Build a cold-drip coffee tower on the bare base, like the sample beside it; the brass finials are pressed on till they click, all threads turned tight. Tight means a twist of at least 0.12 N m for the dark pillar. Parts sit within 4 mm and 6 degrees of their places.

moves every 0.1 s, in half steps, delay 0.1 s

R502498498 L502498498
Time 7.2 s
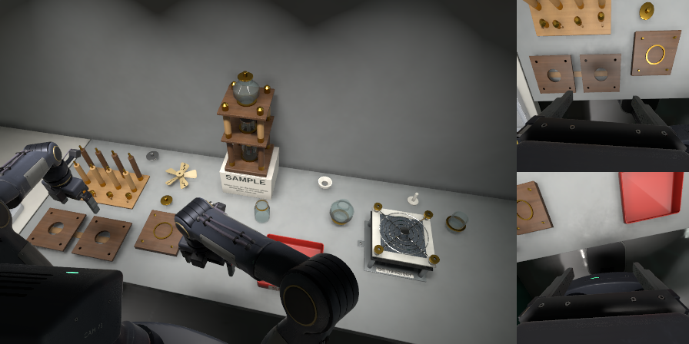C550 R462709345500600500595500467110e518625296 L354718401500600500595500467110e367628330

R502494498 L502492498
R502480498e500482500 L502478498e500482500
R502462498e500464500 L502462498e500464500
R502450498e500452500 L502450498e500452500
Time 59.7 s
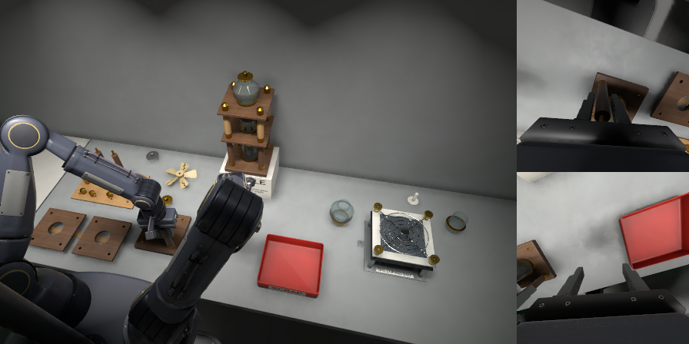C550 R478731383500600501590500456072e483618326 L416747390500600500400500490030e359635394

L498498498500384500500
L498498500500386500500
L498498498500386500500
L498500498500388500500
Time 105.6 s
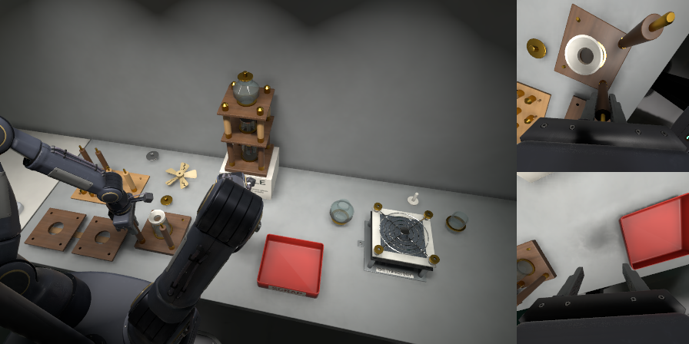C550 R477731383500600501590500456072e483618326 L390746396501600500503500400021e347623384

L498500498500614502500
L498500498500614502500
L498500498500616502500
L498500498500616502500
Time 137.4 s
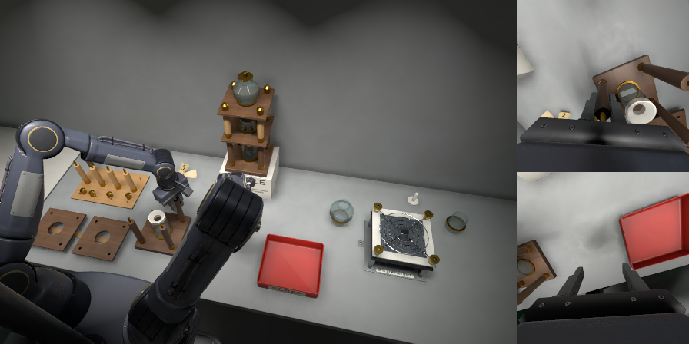C550 R477731383500600501590500456072e483618327 L423746418500600500427500432021e364639396

L500500498500614500500
L500500498500614500500
L500500498500614500500
L500500498500614500500
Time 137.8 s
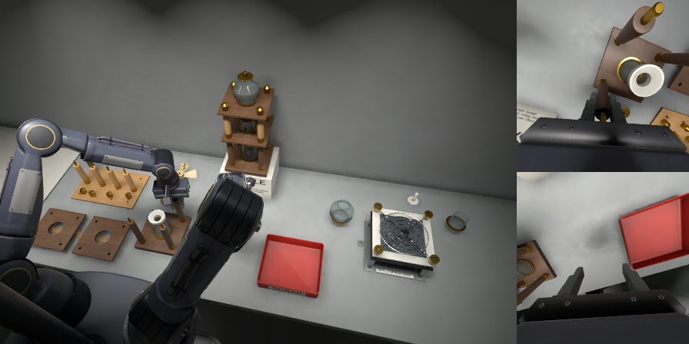C550 R478731383500600501590500456072e484618326 L423746418500600500400500505021e360644401

L498500498500616500500
L498500498500608500510
L498500498500570500509
hold
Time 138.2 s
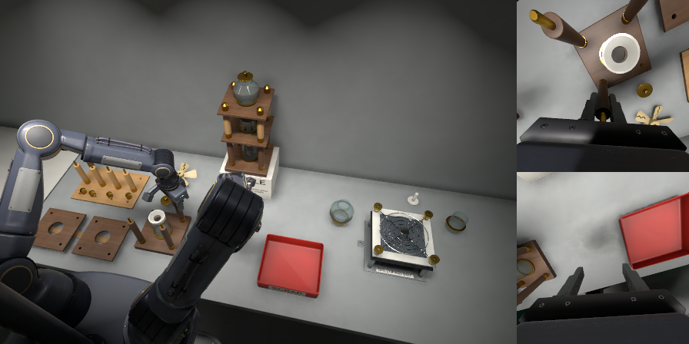C550 R478731383500600501590500456072e483618326 L423746418500600500433500574021e356649404

L498500498500504500500
L498500498
hold
L498498498500492500500
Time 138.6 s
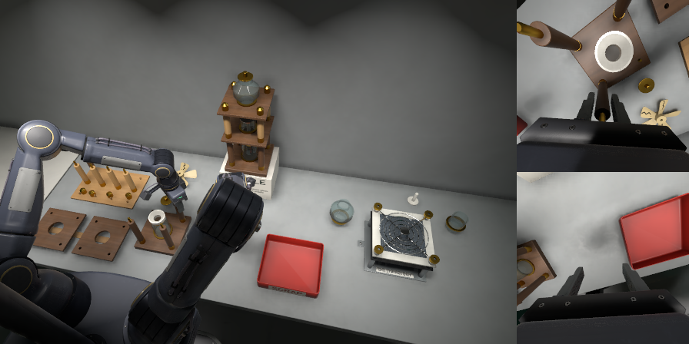C550 R478731383500600501590500456072e483618326 L423746418500600500436500577030e355650405

L498498498500454500500
L498498498500414500500e510488492
L500498498500392500500
L500500498500384500500
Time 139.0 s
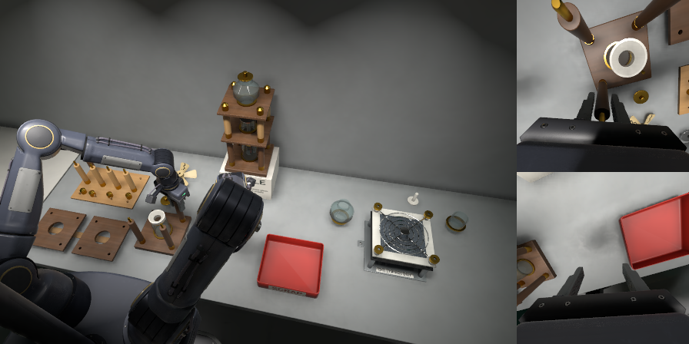C550 R478731383500600501590500456072e483618326 L423746418500600500411500546030e356648404

L500498498500386500500
L498498498500384500500
L498498498500384500500
L498500498500382500500
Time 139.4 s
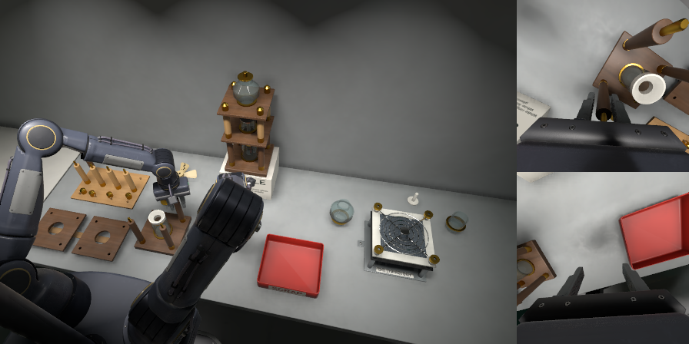C550 R478731383500600501590500456072e483618326 L423746418500600500406500466030e360643400

L500498498500386500500
L498498498500386500500
L498498498500388500500
L498498498500384500500
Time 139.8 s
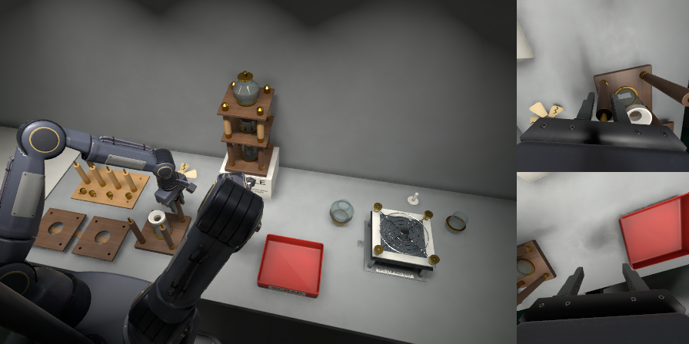C550 R478731383500600501590500456072e483618327 L423746418500600500461500408030e365639395

L498498498500386502500
L498498498500384500500
L500498498500386500500
L498498498500386500500
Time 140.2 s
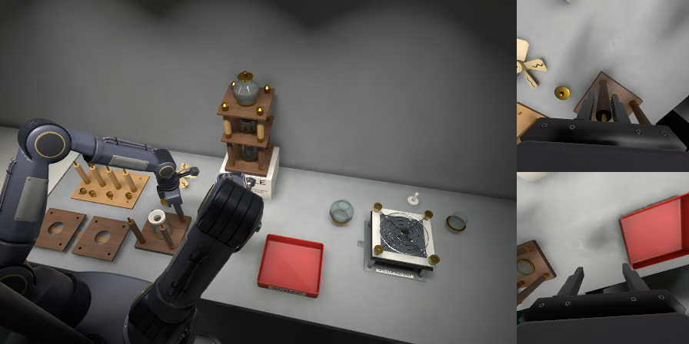C550 R478731383500600501590500456072e483618327 L423746418500600500540500408030e372635390

L498500498500386500500
L498500498500384500500
L500498498500388500500
L500498498500388500500
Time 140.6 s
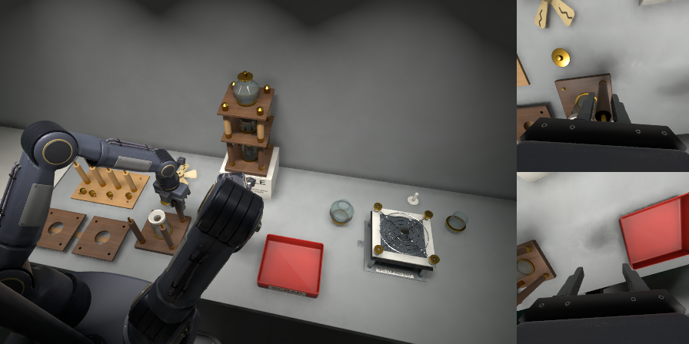C550 R478731383500600501590500456072e483618327 L423746418500600500594500467030e378633384

L498498498500386500500
L498500498500386500500
L498498498500386500500
L498498498500386500500
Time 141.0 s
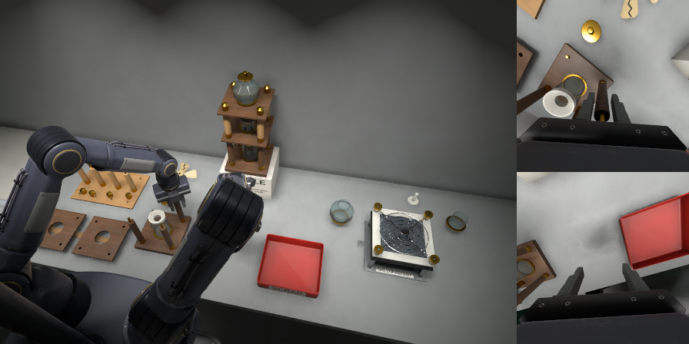C550 R478731383500600501590500456072e483618327 L423746418500600500589500546030e385632377

L498498498500384500500
L498500498500386500500
L498498498500386500500
L498498498500386500500
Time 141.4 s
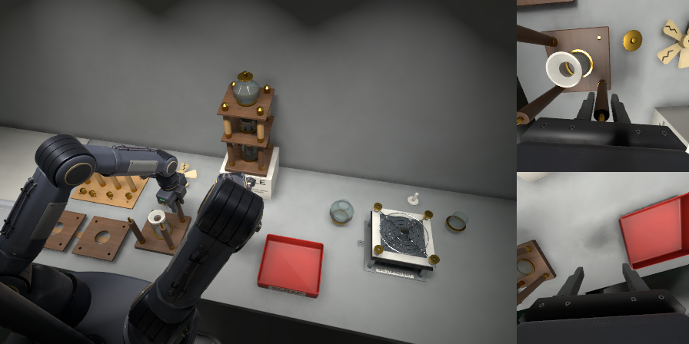C550 R478731383500600501590500456072e483618327 L423746418500600500527500596030e392633371

L498498498500386500500
L498500498500386500500
L498500498500384500500
L498500498500394500500
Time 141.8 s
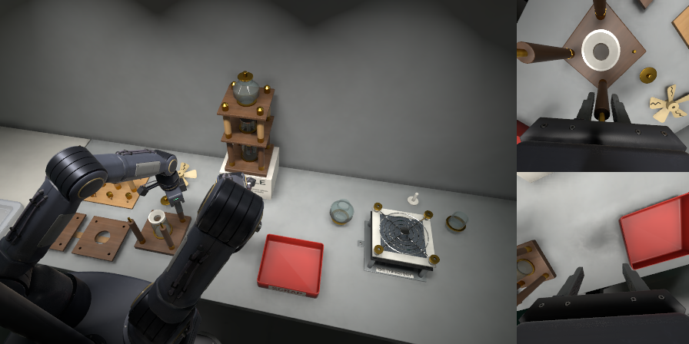C550 R478731383500600501590500456072e483618327 L423746418500600499448501586030e399635364

L498498498500430500500
L498498498500472502500
hold
L498500498500500500470
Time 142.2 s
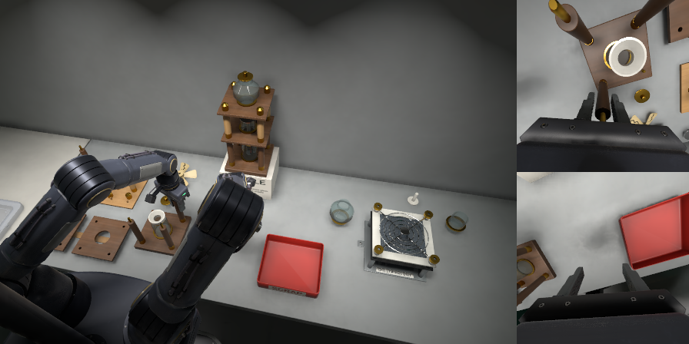C550 R478731383500600501590500456072e483618327 L423746418500600499418500557030e404638360

hold
hold
hold
hold
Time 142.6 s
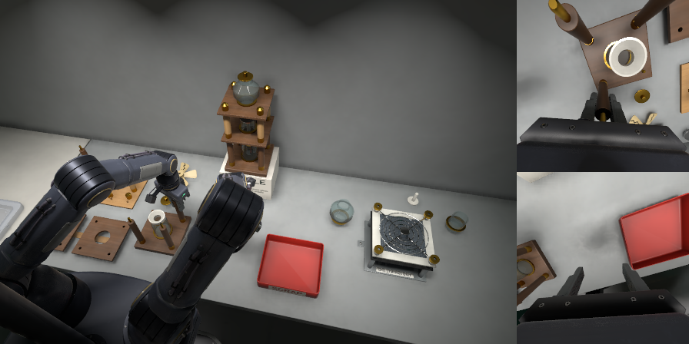C550 R478731383500600501590500456072e483618327 L423746418500600499418500557021e404638360

hold
L498498498502546500500
L498498498502592500500
L498498498500614500500
L496498499500614500500
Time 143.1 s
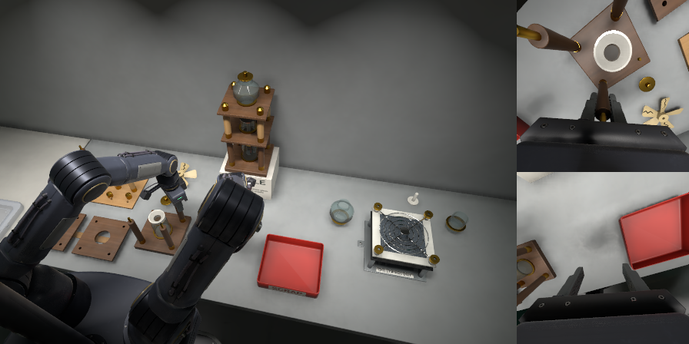C550 R478731383500600501590501456072e483618327 L423746417500600500448500585021e401636362

L496498499500616498500
L496498501500614498500
L496498501500614498500
L496498501500614498500
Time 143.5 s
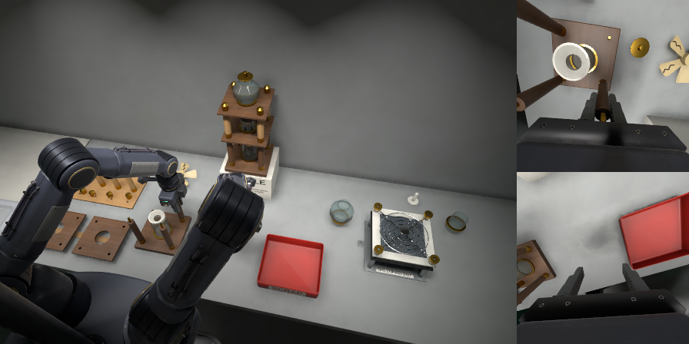C550 R478731383500600501590501456072e483618327 L423746417500600500527500596021e394633369

L496498501500614498500
L497498503500616498500
L497498503500616500500
L497498503500616500500
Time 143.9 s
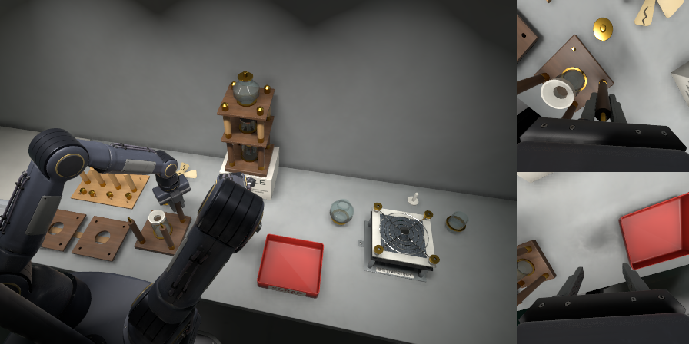C550 R478731383500600501590501456072e483618327 L423746417500600500589500546021e387632375

L497498503500614500500
L498498502500616500500
L499498504500614500500
L499498504500614500500
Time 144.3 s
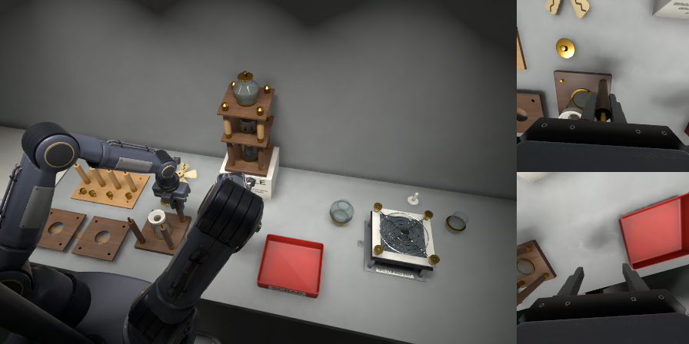C550 R478731383500600501590500456072e484618327 L423747417500600500594500467021e380632382

L499498504500614500500
L500498502500616500500
L500498502500616500500
L500498502500616500500
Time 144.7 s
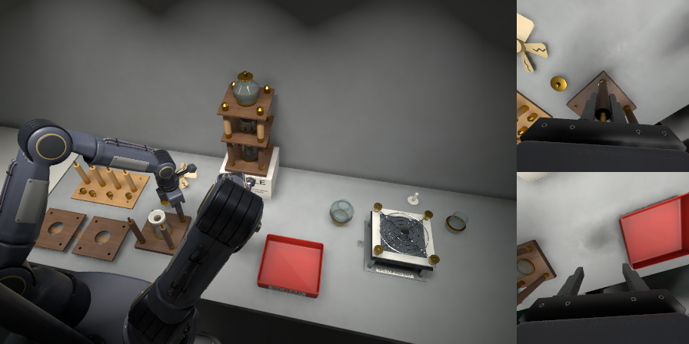C550 R477731383500600501590500456072e484618327 L422747417500600500540500409021e373634388

L500498502500614500500
L502498502500614500500
L502498500500616500500
L502498500500614500500
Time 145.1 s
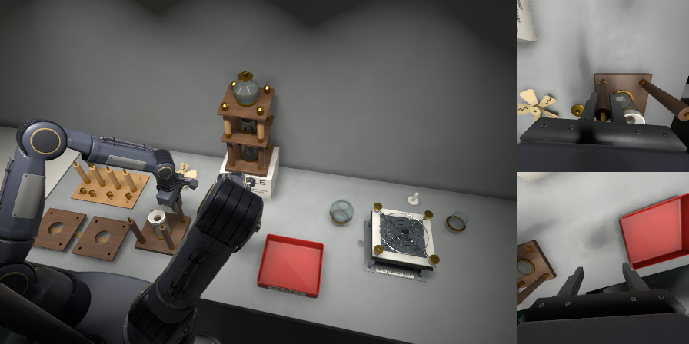C550 R477731383500600501590500456072e483618327 L422747417500600500461500408021e367638394

L502500500500616500500
L500500498500614500500
L500500498500614500500
L500500498500614500500
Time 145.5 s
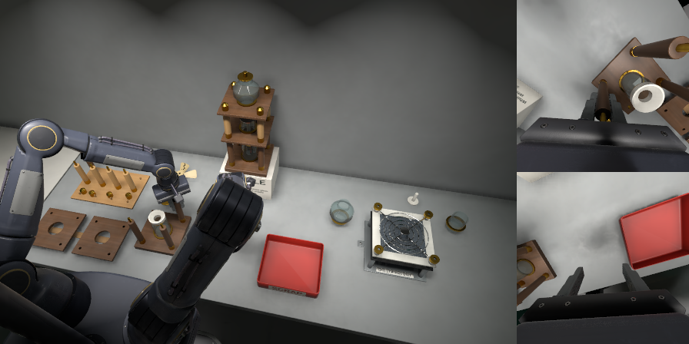C550 R478731383500600501590500456072e483618327 L423747418500600500406500466021e362642399

L500500498500616500500
L500500498500616500500e477532524
L498500498500614500500
L498500498500608500510
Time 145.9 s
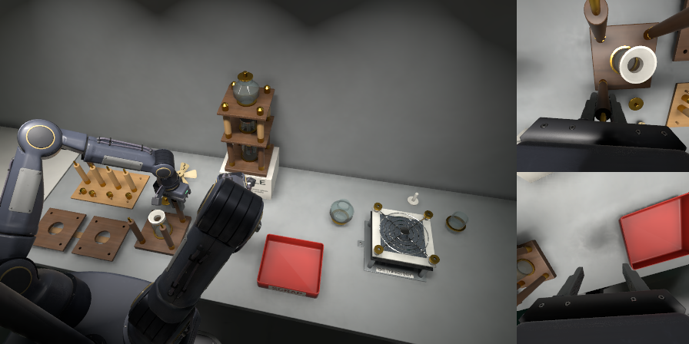C550 R478731383500600501590500456072e483618326 L423747418500600500411500545021e358647403

L498500498500568500509
L498498498500528500500
hold
hold
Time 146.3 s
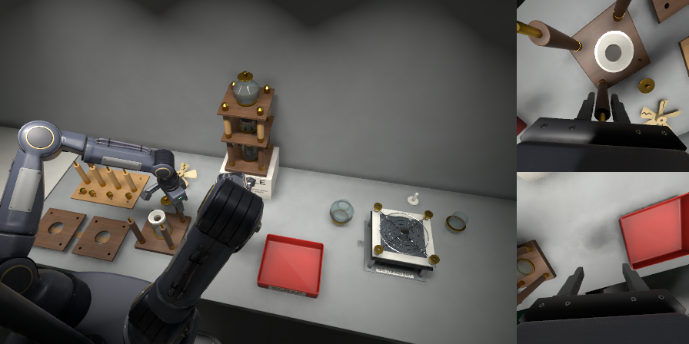C550 R478731383500600501590500456072e483618326 L423747418500600500437500577031e355651405

hold
L498500498500492500500
L498500498500454500500
L500498498500412500500
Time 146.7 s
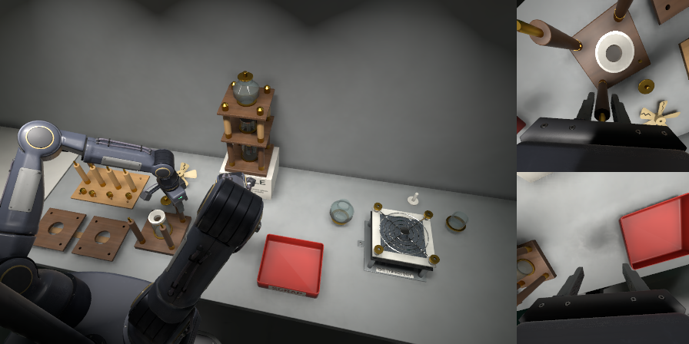C550 R478731383500600501590500456072e483618326 L423747418500600500433500574030e355650405

L500498498500390500500
L498498498500386500500
L498498498500384500500
L498498498502384500500
